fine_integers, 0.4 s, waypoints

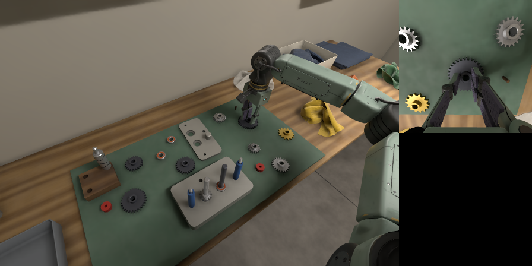R 721 -254 879, 0 0 -100, 100 -2 0, 25. Base. Camera 369 227 1421, 54 -37 -75, -55 -83 1
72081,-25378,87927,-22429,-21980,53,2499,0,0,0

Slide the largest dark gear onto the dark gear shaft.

72071,-25350,87954,-22421,-21981,51,1225,-21,-18,-2
